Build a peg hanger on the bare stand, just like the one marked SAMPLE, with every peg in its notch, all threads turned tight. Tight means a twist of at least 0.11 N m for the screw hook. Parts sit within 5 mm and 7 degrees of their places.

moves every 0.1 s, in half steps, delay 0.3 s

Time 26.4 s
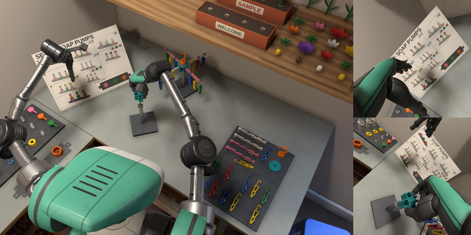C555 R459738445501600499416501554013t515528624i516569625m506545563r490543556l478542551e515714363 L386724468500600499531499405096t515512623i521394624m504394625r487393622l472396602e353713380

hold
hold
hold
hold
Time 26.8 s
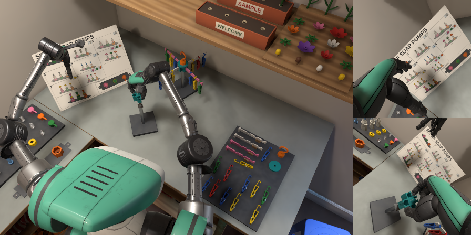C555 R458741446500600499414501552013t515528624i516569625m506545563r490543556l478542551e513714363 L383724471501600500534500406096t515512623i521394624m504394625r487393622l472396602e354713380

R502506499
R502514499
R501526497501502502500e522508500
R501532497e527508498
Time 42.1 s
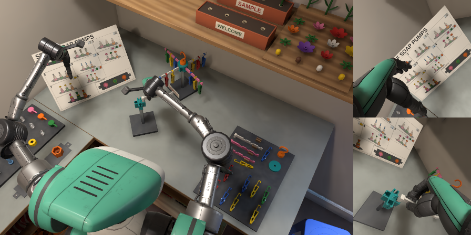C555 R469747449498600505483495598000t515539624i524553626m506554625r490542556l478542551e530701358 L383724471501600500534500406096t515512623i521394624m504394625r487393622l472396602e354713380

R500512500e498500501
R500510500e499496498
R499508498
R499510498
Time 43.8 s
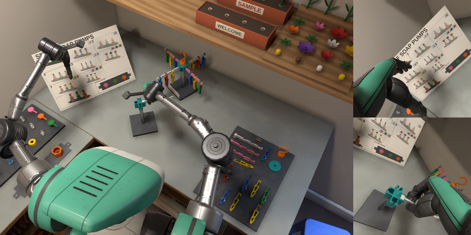C555 R469753449498600505483495598002t515537625i524554626m506555625r490542556l478542551e530702358 L383724471501600500534500406096t515512623i521394624m504394625r487393622l472396602e354713380

Rt500493500r500499504l500499503
Rr500498507l501498506
Rl501499503
Ri500500499r500500504l500500502
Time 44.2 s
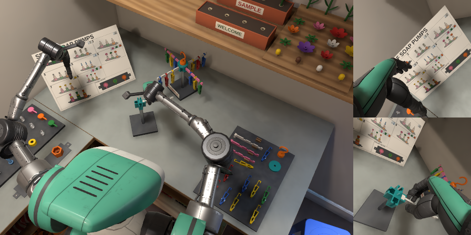C555 R469753449498600505483495598013t515532625i524560626m506561625r490542557l478541552e530702358 L383724471501600500534500406096t515512623i521394624m504394625r487393622l472396602e354713380

Rr500500502l500500502
R500494500r500500502
R500488500r500500502
R502472499r500500502l500500501
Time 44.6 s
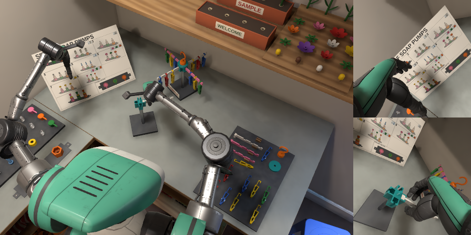C555 R469753449498600505483495598020t515529625i523564626m506564625r490541563l478540556e530702358 L383724471501600500534500406096t515512623i521394624m504394625r487393622l472396602e354713380

R506456498l500500501
R526458490501506502500
R558480479500514504500
R593508469499520507500l501499501e580490462
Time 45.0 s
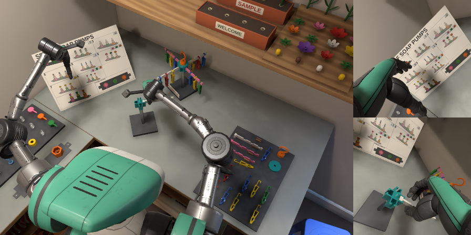C555 R469749449498600505483494598020t515529625i524564625m506564625r490541566l478540558e530702358 L383724471501600500534500406096t515512623i521394624m504394625r487393622l472396602e354713380

R614528463499524509500e593500452
R623540457499526509500e597508442
R625542457499528509500e590512438
R625542457499528509500e582516435
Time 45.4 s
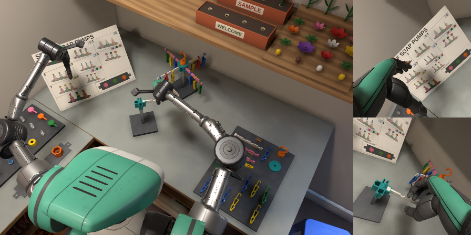C555 R482747444495600506494494600020t515529625i524564625m506564625r490540566l479539559e540699353 L383724471501600500534500406096t515512623i521394624m504394625r487393622l472396602e354713380

R625542457497528510500e573520434
R625542457497526510500e567522430
R626540459499526509500e561524426
R625542457499528507500e553524427
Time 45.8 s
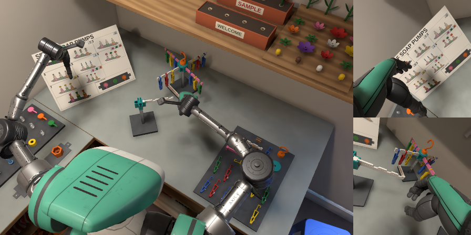C555 R507756435489599508514494599020t515529625i524564625m506564625r490540566l479539560e558701341 L383724471501600500534500406096t515512623i521394624m504394625r487393622l472396602e354713380

R625542457499528509500e546524426
R625540457499528509500
R627540456499528509500
R620544456499526507500
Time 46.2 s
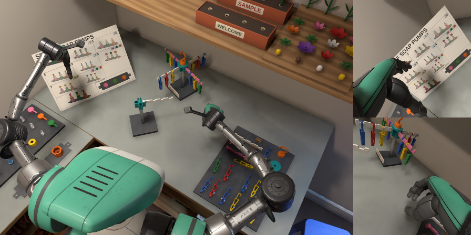C555 R532764427484598509533496594020t515529625i524564625m506564625r490540566l479539560e571706326 L383724471501600500534500406096t515512623i521394624m504394625r487393622l472396602e354713380

R614544461499524507500
R588546472500518506500
R553550481500512504500e505512485
R520546492
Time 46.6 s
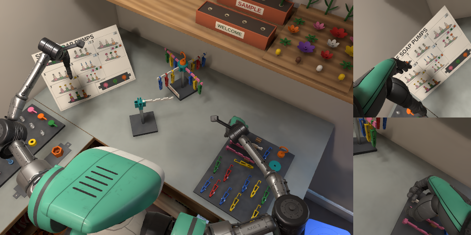C555 R557773418480597513550499586020t515529625i524564625m506564625r490540566l479539560e579712311 L383724471501600500534500406096t515512623i521394624m504394625r487393622l472396602e354712380

R506532500
R500518500
hold
hold
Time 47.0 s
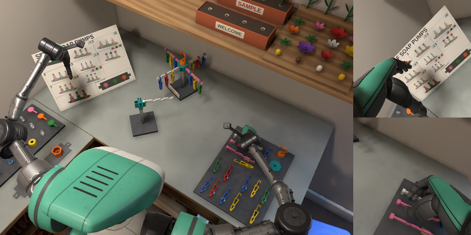C555 R567782415478597514556501583020t515529625i524564625m506564625r490540566l479539560e580715306 L383724471500600500534500406096t515512623i521394624m504394625r487393622l472396602e354713380

hold
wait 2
R500504500
R500508500
R500516500502502499500
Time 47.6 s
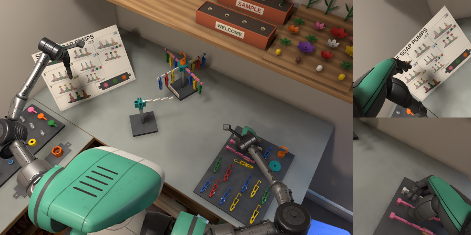C555 R567784415479597514556501583020t515529625i524564625m506564625r490540566l479539560e580716306 L383724471501600500534500406096t515512623i521394624m504394625r487393622l472396602e354713380

R500520500
R499522498
R502518499
R500514500
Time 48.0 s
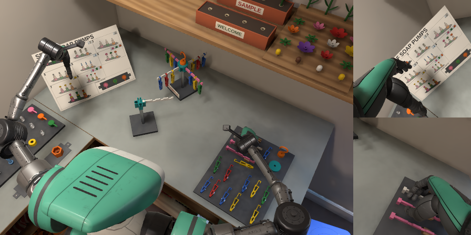C555 R567786415479597514557500582020t515529625i524564625m506564625r490540566l479539560e580716307 L383724471501600500534500406096t515512623i521394624m504394625r487393622l472396602e354713380

R500510500
hold
hold
Rm500501500
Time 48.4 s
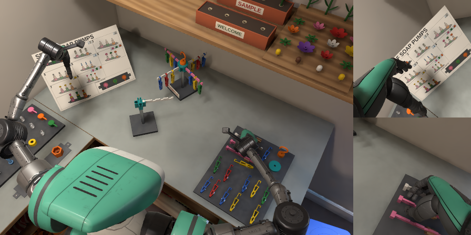C555 R567790415479597515557500582020t515529625i524564625m506564625r490540566l479539560e580718307 L383724471501600500534500406096t515512623i521394624m504394625r487393622l472396602e354713380

hold
Rt500504499i500498500m500498500
Rt500506499i500496500m500496500
Rt500506500i500496500
Ri500496500m500495500
Rt500503500i500496500m500496500
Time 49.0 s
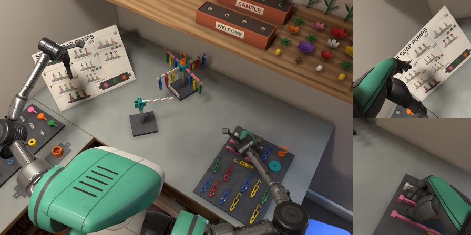C555 R567790415479597515557500582017t515531624i524563625m506563625r490540566l479539560e580718307 L383724471501600500534500406096t515512623i521394624m504394625r487393622l472396602e354713380

Rt500505500i500496500m500496500
Rt500505500i500495500m500495500
Rt500504500i500495500m500495500
Rt500500499i500495500m500501500
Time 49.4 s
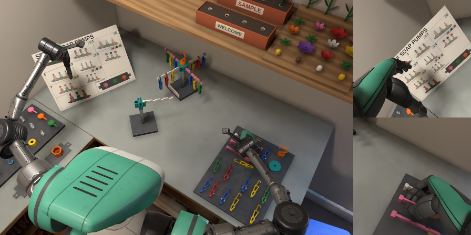C555 R567790415479597515557500582006t515536624i524558625m506557625r490540566l479539560e580718307 L383724471501600500534500406096t515512623i521394624m504394625r487393622l472396602e354713380

Rt500505498i500498499m500498499
Rt501513496i499497498m500495497r500500498l500500498
Rt502519493i498494497m499492496r500500497
Rt502519493i498492497m499492496l501500497
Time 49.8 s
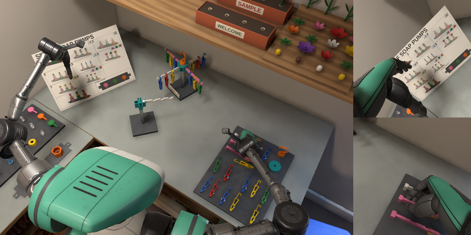C555 R567790415479597515557500582002t515537625i524554626m506555626r490540566l479539560e580718307 L383724471501600500534500406096t515512623i521394624m504394625r487393622l472396602e354713380

Rt502517494r500500497
Rr500500497l501501497
Rr500500497
Rr500500497l500500498
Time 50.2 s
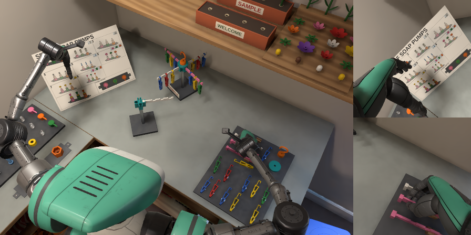C555 R567790415479597515557500582000t515540624i524555625m506554625r490540564l479539557e580718307 L383724471501600500534500406096t515512623i521394624m504394625r487393622l472396602e354713380

Rr500500497l500500498
R500494500
R500488500r500501497l500501498
R499468498
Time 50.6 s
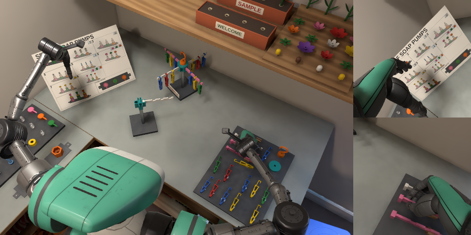C555 R567790415479597515557500582000t515540624i524555625m506554625r490540560l479540554e580718307 L383724471501600500534500406096t515512623i521394624m504394625r487393622l472396602e354713380

R494450500
R474436504500504500500r499501499l500501499
R448432510500510500500e494472517
R416440516498516501500e488470539
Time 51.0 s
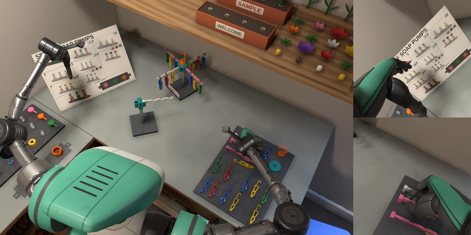C555 R567786415479597515557500582000t515540624i524555625m506554625r491541557l479540552e580717307 L383724471500600500534500406096t515512623i521394624m504394625r487393622l472396602e354713380

R392448521498522501500r500501499e479468560
R378454523500524500500e471472574
R376450524500524500500e462470582
R375456522498524501500e451472588
